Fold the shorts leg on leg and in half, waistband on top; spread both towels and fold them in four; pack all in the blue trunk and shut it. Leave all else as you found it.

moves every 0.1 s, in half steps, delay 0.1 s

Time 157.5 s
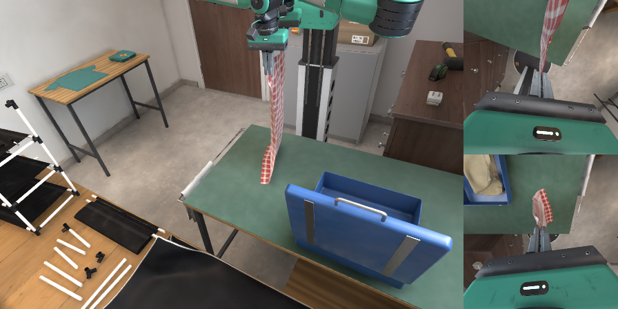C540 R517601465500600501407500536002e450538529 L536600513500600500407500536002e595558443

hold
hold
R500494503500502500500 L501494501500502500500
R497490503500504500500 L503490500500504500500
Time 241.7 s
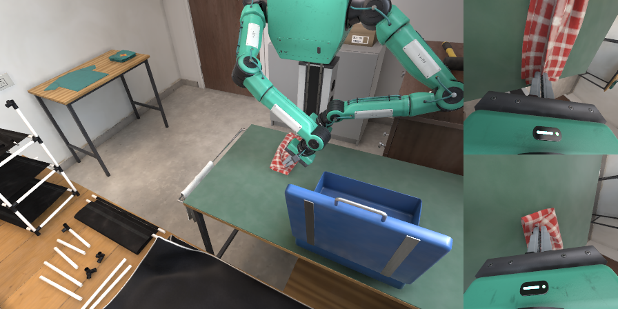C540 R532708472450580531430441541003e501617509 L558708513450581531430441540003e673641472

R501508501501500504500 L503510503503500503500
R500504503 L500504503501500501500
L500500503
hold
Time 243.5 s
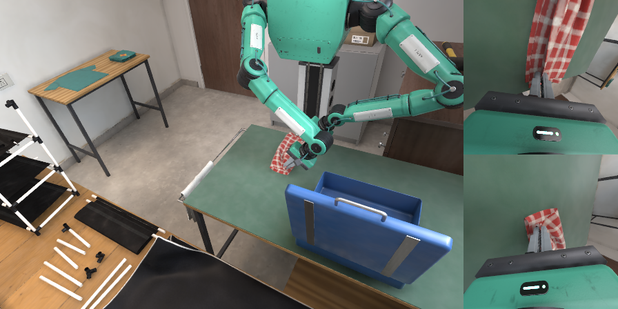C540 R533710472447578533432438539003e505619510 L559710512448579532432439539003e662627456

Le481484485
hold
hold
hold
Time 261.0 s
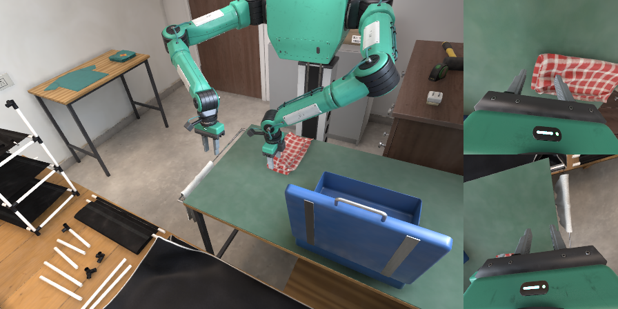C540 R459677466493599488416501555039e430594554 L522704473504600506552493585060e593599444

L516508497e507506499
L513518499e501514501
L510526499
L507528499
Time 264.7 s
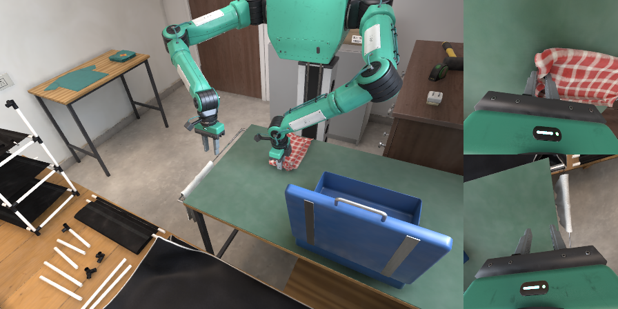C540 R459677466493599488416501555039e430594554 L527713476504600507551492585018e596604444

L509506510500500500493
L509504513500500500493
L508506506
hold
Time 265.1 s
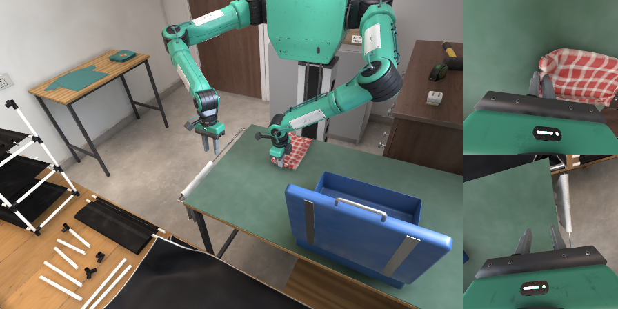C540 R459677466493599488416501555039e430594554 L528713478504600507552492585007e596604444

L506504500
hold
hold
hold
L506492503
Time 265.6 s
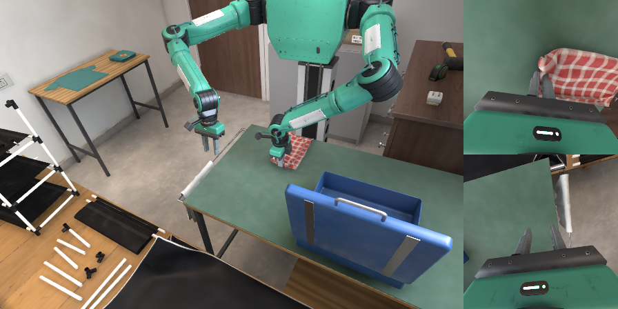C540 R459677466493599488416501555039e430594554 L528713478504600507552492585007e596604444

L508484506
L510476508
L508466509500498500490
L507454510
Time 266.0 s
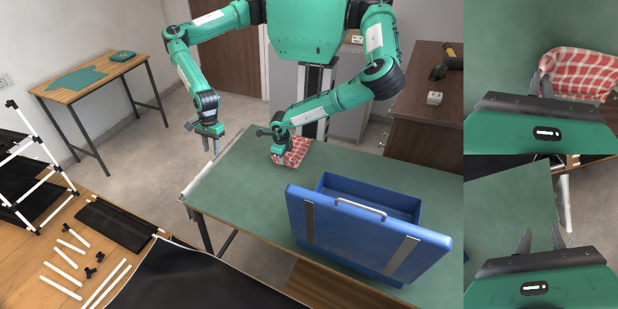C540 R459677466493599488416501555039e430594554 L530709479504600507551492585005e597602443

L507444510500498500500
L508438509e507458493
L508430509500496497500
L507420505500488497500
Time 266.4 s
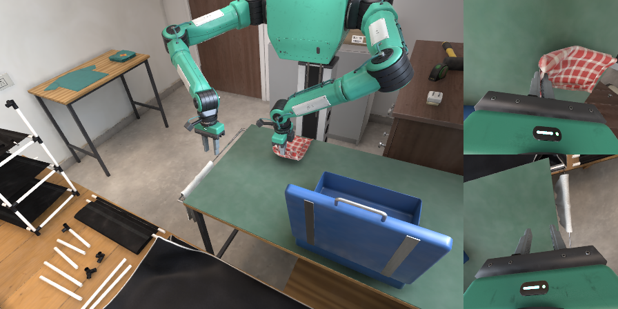C540 R459677466493599488416501555039e430594554 L531697481504600507550492586004e600595441

L506412500499482499500
L507406493497478500500e527442494
L509404492497474500500e529438496
L512410489497470500500
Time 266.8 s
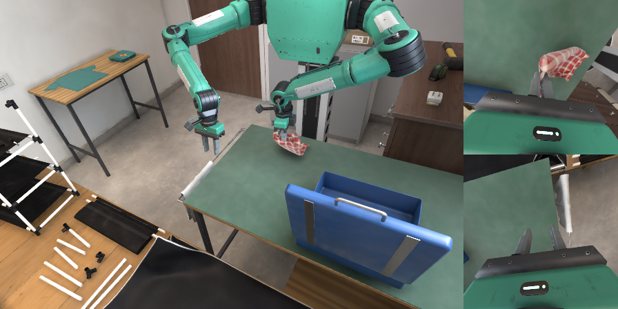C540 R459677466493599488416501555039e430594554 L532678480504600506537493592004e604583440

L511422488497470500500
L512444484497470500500
L509458483497470500500
L510468478497470500500
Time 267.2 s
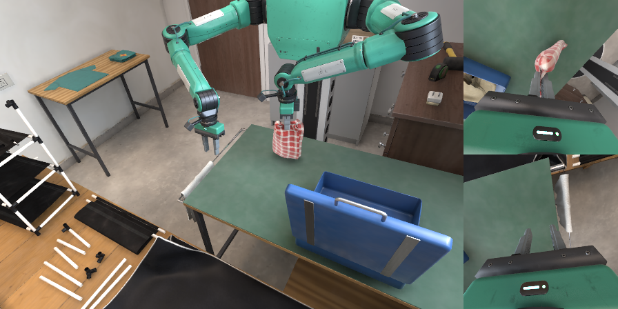C540 R459677466493599488416501555039e430593554 L534663477502600504516495599004e611573440

L507470475497472500500
L506472471497470500500e520480501
L504474466497470500500
L505478463497470500500
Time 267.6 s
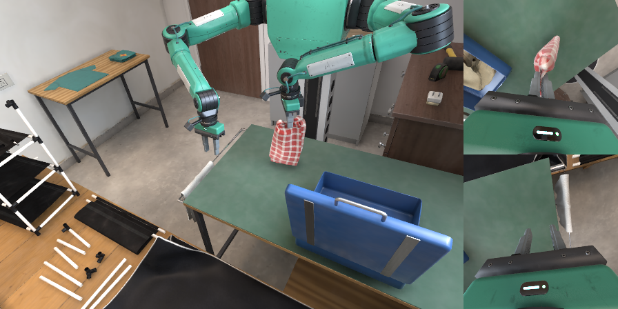C540 R459677466493599488416501555039e430594554 L536657471502600503494497600004e616569440

L503480462497470500500
L503482459499470501500
L502484458499470501500
L505488458497470500500
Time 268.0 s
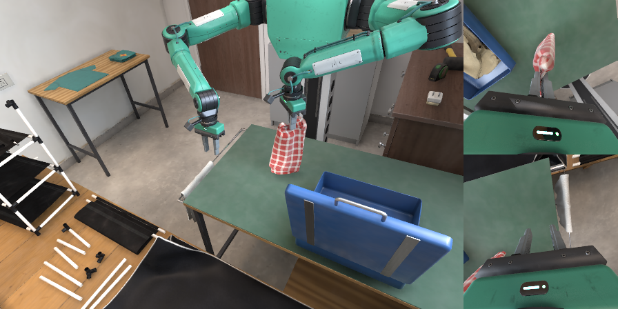C540 R459677466493599488416501555039e430594554 L536653462501600502472498596004e621567440

L505492458496470501500e507492502
L505494458496472501500
L505494458497470500500
L508498458500470500500
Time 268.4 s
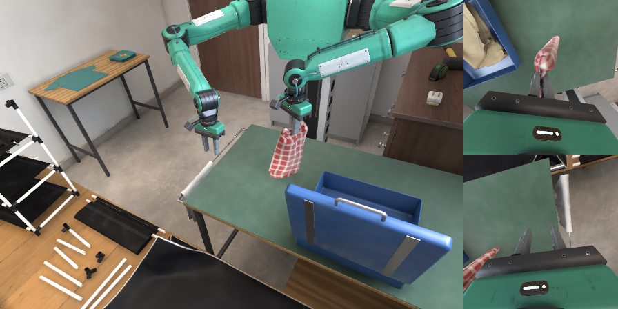C540 R459677466493599488416501555039e430593554 L536651452500600500452500588004e624566440

L508500455500470500500
L508500455500470500500
L506500456497470500500
L506500456497472500500
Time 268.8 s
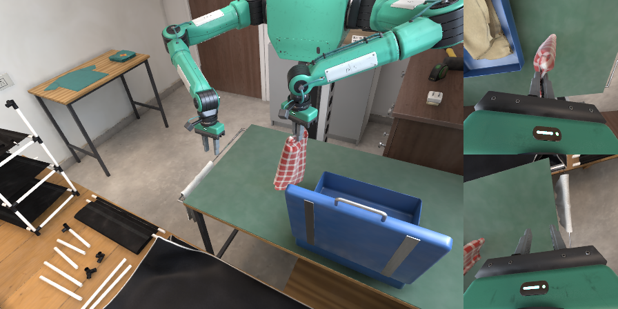C540 R459677466493599488416501555039e430594554 L538652442500600500433500574004e626567440

L508500458500474500500
L508500461500476500500
L506502465499480501500e497500500
L504502472499484501500
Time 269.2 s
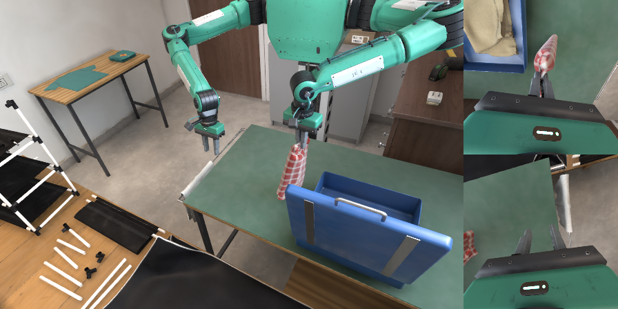C540 R459677466493599488416501555039e430594554 L539652433501600500421500561004e627568440

L504500478500486500500
L504500483500488500500
L502500487500492500500
L502498493
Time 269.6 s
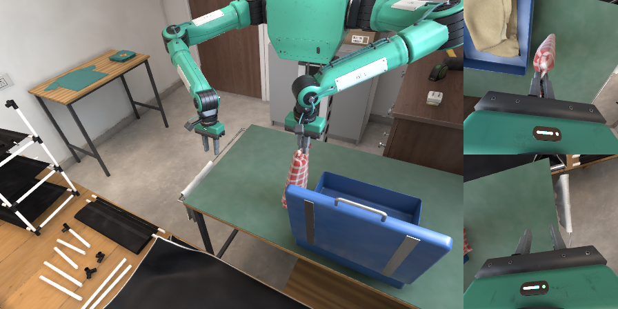C540 R459677466493599488416501555039e430593554 L539653428500600500415500553004e627568440

L501498499500498500500
hold
hold
hold
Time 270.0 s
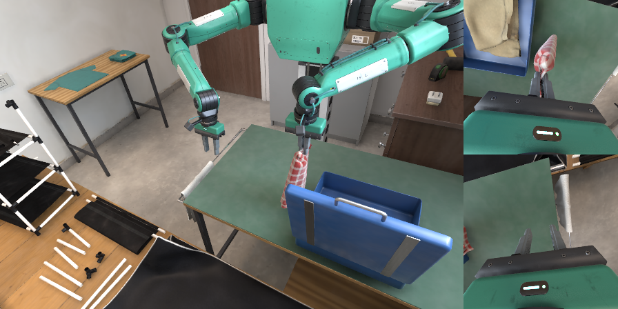C540 R459677466493599488416501555039e430593554 L539653427500600500415500552004e627568440

hold
L500498506
hold
hold
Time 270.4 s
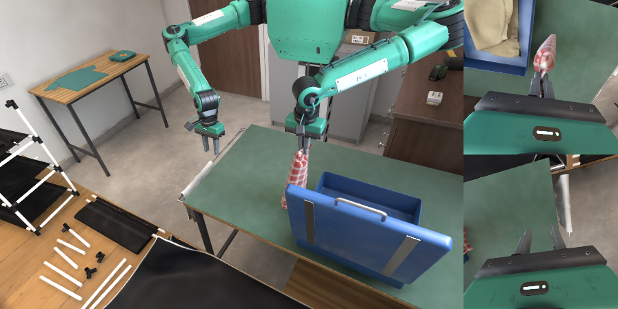C540 R459677466493599488416501555039e430593554 L539653428500600500415500552004e627568440

hold
hold
hold
hold
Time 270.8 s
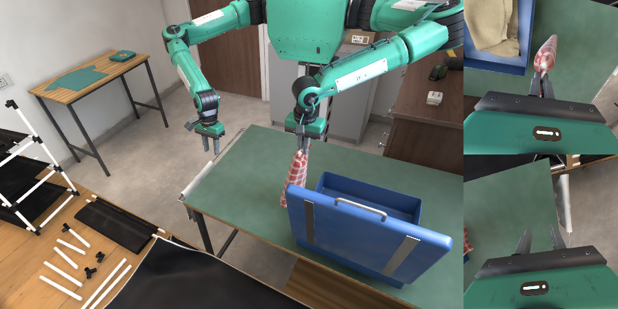C540 R459677466493599488416501555039e430593554 L539653428500600500415500552004e627568440

hold
hold
hold
hold
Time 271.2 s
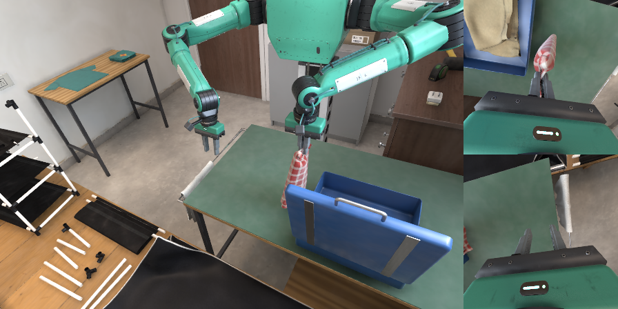C540 R459677466493599488416501555039e430593554 L539653428500600500415500552004e627568440

hold
hold
hold
hold
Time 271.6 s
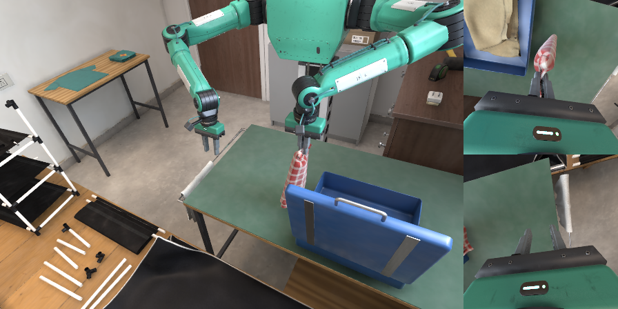C540 R459677466493599488416501555039e430593554 L539653428500600500415500552004e627568440

hold
hold
L504502499
L510506496
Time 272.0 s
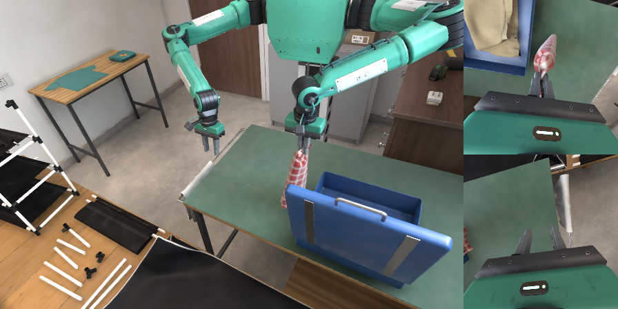C540 R459677466493599488416501555039e430593554 L539653428500600500415500552004e627568440

L516510494500500503500
L520514490
L525518488503498503500
L529522484503498503500
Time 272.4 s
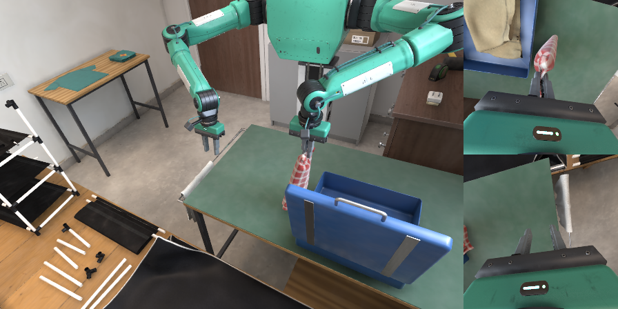C540 R459677466493599488416501555039e430594554 L543656426499600501415499552004e630570440

L533526483501500504500
L539528481501500504500
L542530478503500506500e528520501
L544530477503498506500e530518503
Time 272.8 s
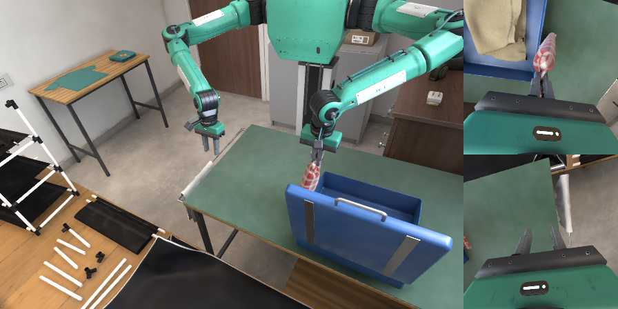C540 R459677466493599488416501555039e430594554 L550662421496600503415495552004e637574440

L544530477503498506500e527520503
L544528477503500506500
L544526477503500506500
L545528478
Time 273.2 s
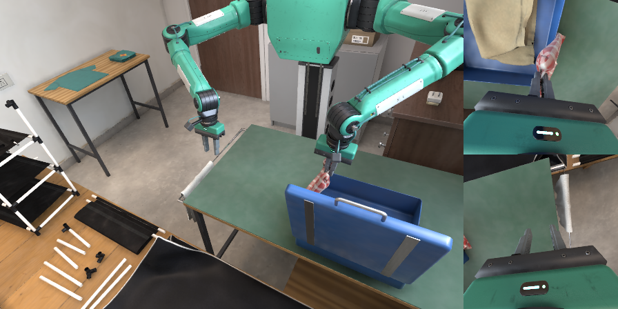C540 R459677466493599488416501555039e430594554 L559669415492600505415490552004e645578441

L544526477501500504500
L545526475503500506500
L546526477504498507500
L545524475503498506500
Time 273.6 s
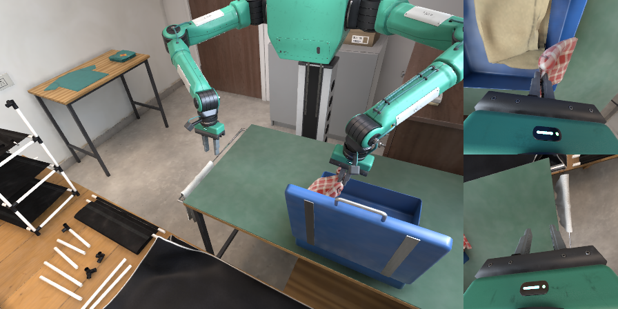C540 R459677466493599488416501555039e430593554 L568675410488599507415486551004e652582442

L548524475503500506500e517516504
L545524475
L545524475503500503500
L546522477504500504500
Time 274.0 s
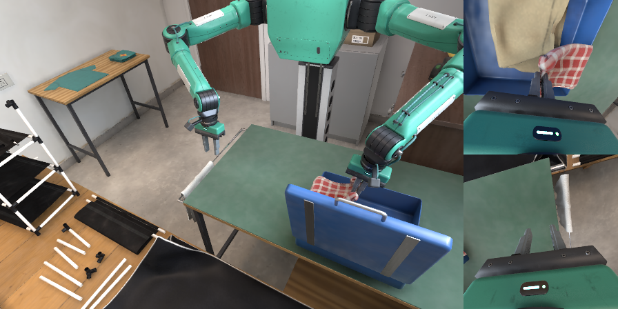C540 R459677466493599488416501555039e430594554 L578681404484598509416482551004e658586444

L548522475503500506500
L548522475503498506500
L544522477501498504500
L545522475501500504500
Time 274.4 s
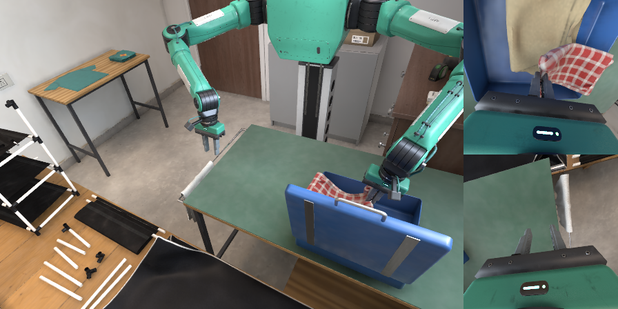C540 R459677466493599488416501555039e430594554 L588686398480597512417477550004e663590446

L545524475501500504500e501518501
L544526477503500503500e493516498
L544528477501500501500
L541526479500500503500
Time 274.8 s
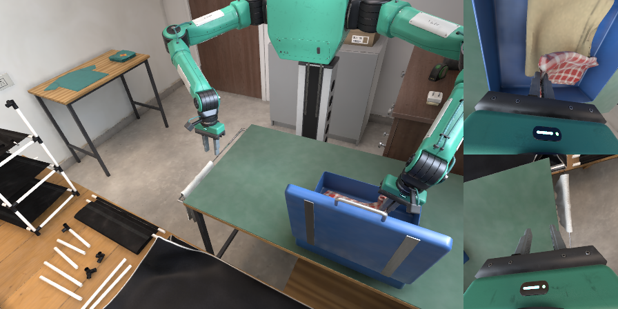C540 R459677466493599488416501555039e430594554 L598692392478597513417474550004e664594447

L535526485
L529524487
L516522491
L512522495
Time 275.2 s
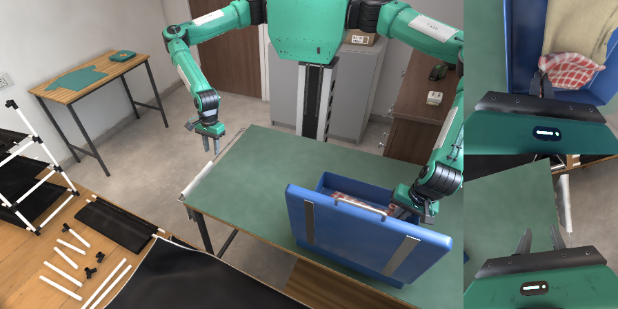C540 R459677466493599488416501555039e430594554 L605699388477596513418473550004e664598448

L509518498500500500500
L506514500
L501506501
hold
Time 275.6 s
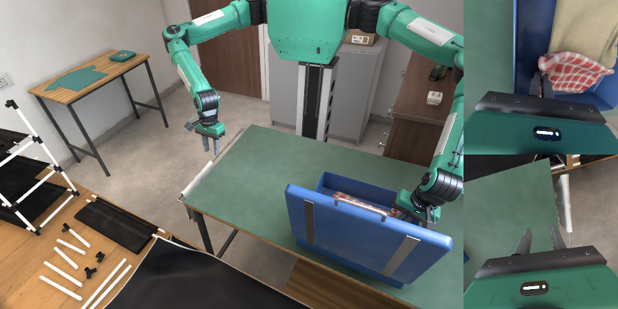C540 R459677465493599488416501555039e430594554 L606703387477596514418473550004e663601447

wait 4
L499496501
hold
hold
hold
L500500506
L500504506
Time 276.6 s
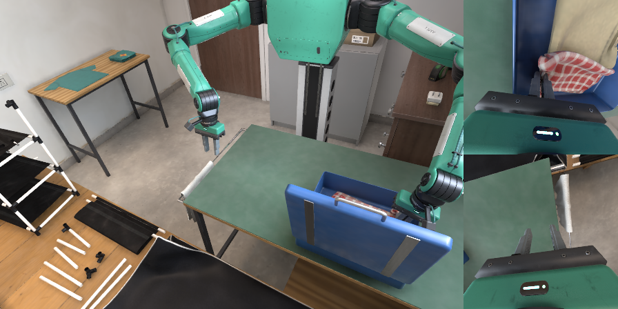C540 R459677466493599488416501555039e430594554 L606703387477596514418473550004e662601447

L501506507501500501500
L501506507
L501506507
L500506506
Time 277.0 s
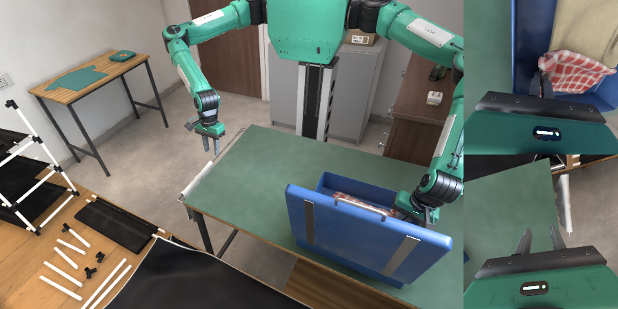C540 R459677465493599488416501555039e430594554 L606705387476596514418472550004e662602448

L500502506
hold
hold
hold
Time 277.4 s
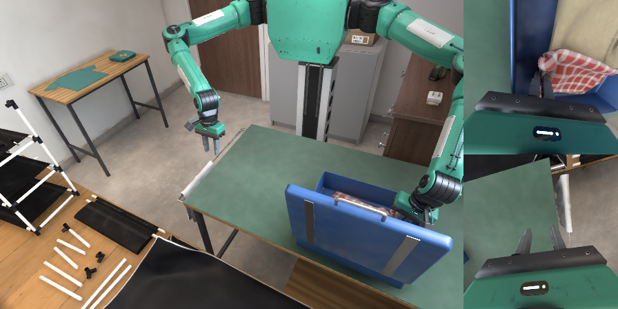C540 R459677466493599488416501555039e430594554 L606706388476596514418472550004e663603448

L500498503501500499507
hold
L500496503500500500510
L500496503499500501504
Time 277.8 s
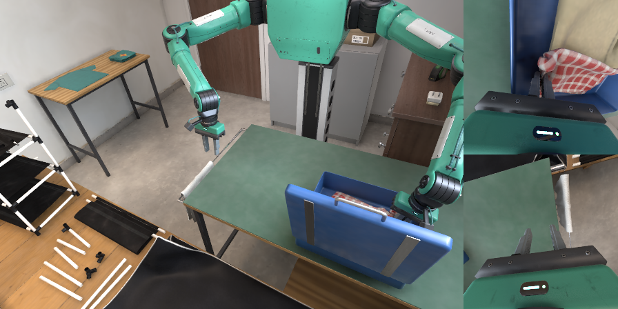C540 R459677465493599488416501555039e430594554 L606706388477596515418472550014e662603447

hold
L500496503
L500496503500500500514
hold
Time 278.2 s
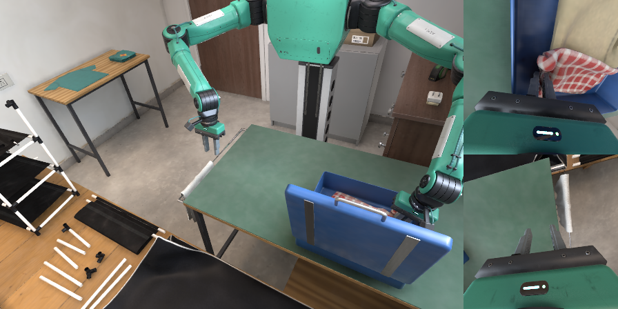C540 R459677466493599488416501555039e430594554 L607706388476596514418472550010e663603448

L499496501
hold
L501494501500500500505
hold
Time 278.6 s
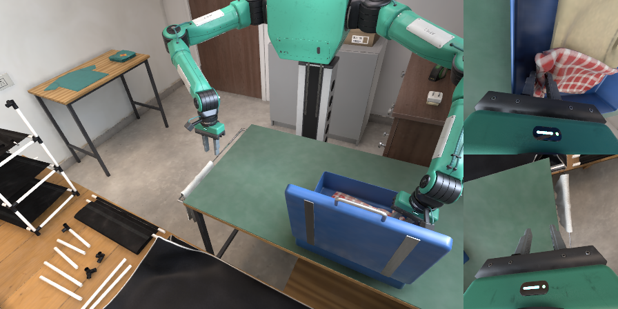C540 R459677466493599488416501555039e430594554 L607706388476596515418472550027e662603448

L501492501
L501490501
L503486500499500499504e493490495
L506484500
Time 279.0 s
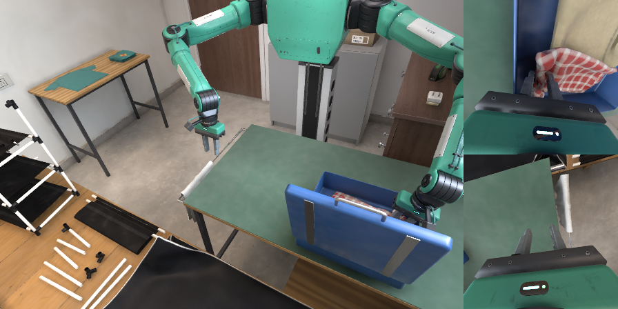C540 R459677466493599488416501555039e430594554 L607704388476596515418472550031e663602448

L503480500
L504480502
L503476500500500500503
R499498499 L501474501500498497500
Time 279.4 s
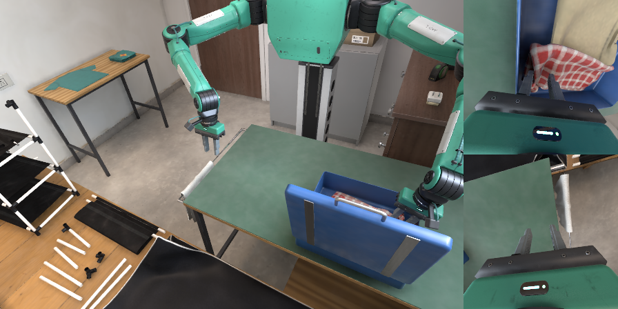C540 R459677466493599488416501555039e430594554 L608701387476596514418472550034e664600448

R499498493499498501500 L500468503497500494500
R499498490 L500462503497500494500
R499496487500498500500 L500454503497500494500
R499496484499498499500 L500450503496500493500
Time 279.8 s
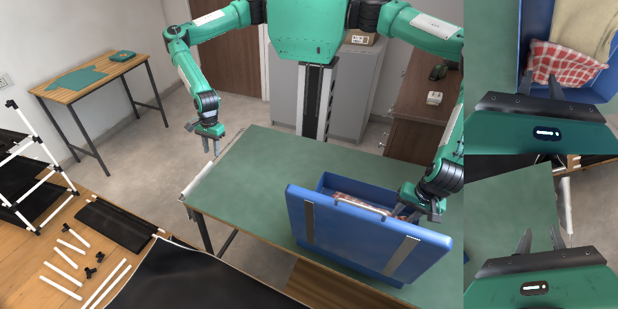C540 R459677463493599488416500554039e430594553 L608694387480597513417476550034e666596448

R498496480497496500500 L498450504496500493504
R498496477 L497452503496500493500e503476500
R498496474499496501500 L494454505497500494500e499472499
R497494476 L490460509496498496500
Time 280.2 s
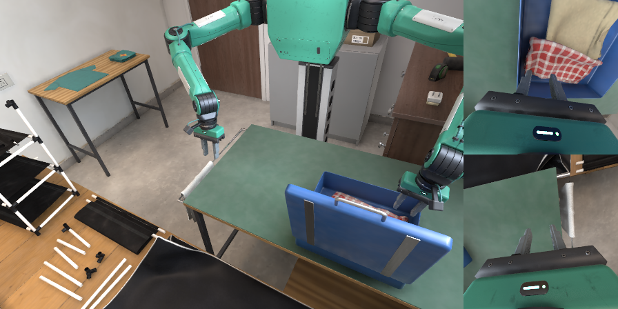C540 R459677458493599487415501552039e432594550 L608684387485598510416482551038e669591449

R498494474499498501500 L481460517496498496500
R500496476497496500500 L469460528496498496500
R498494474497496500500 L454460539496498496500
R497496476499496501500 L444462545496498496500
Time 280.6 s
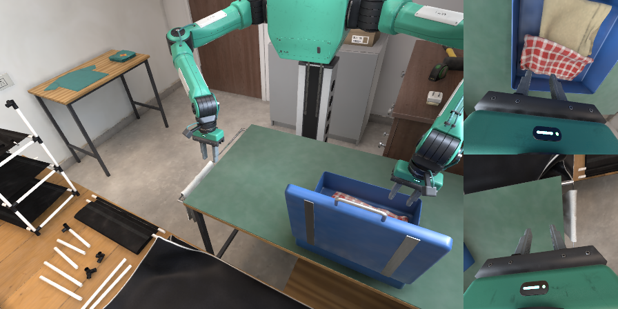C540 R459676452493599486413501549039e435594546 L603676391488599507414486550038e671586450

R497496476499496501500 L434462552499498496500e482478492
R498496474 L428466555499496496500e471480486
R500498503500500500500 L500498503500500500500
hold
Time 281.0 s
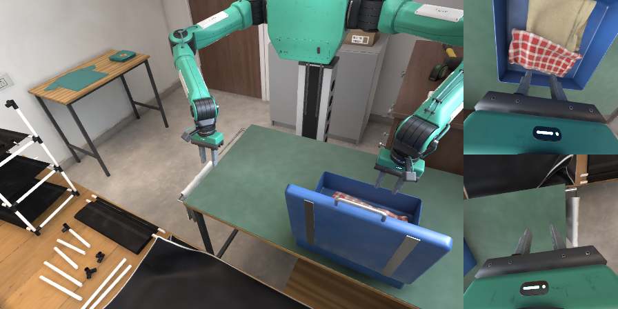C540 R458675446493599485412501548039e438595542 L595671398490599505414489549038e670583450

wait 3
L498496504
hold
Le499512499
hold
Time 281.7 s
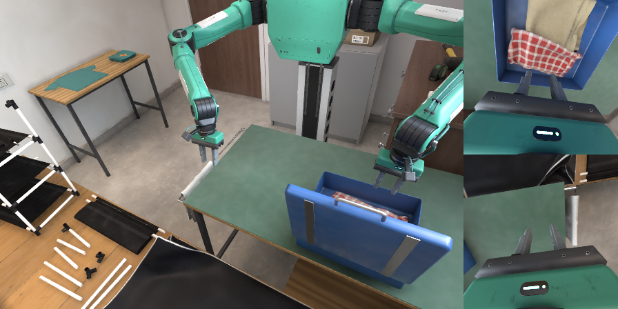C540 R458676448493599485412501548039e437595543 L595672398490599505414488549038e670583450

Le497514497
hold
hold
hold
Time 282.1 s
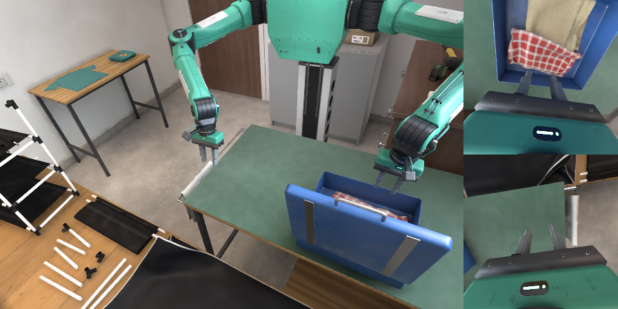C540 R458676449493599485412501548039e437595543 L595672398490599505414488549038e671585450

hold
R498500504
R500504503 L500496503
R500512503e504518496 Le496510498
R500518503e503524497 Le499518499
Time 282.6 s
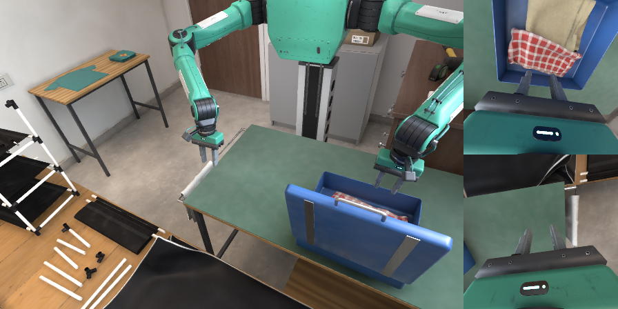C540 R458677448493599485412501548039e437595543 L595671398490599505414488549038e671585450

R498524504e503528494 Le499520501
R499524501e503530494 Le500522500
R500530503e503538497 Le500524500
R500534503e503542497 Le500526500
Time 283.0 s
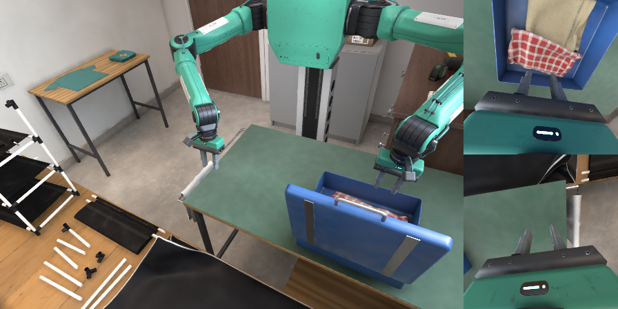C540 R458683448493599485412501548039e437601543 L595672398490599505414488549038e672589451

R500540503e503546497 Le500530500
R500540503e504548496 Le499534501
R500538503e504544496 Le497530500
R500540503e504542496 Le497526500
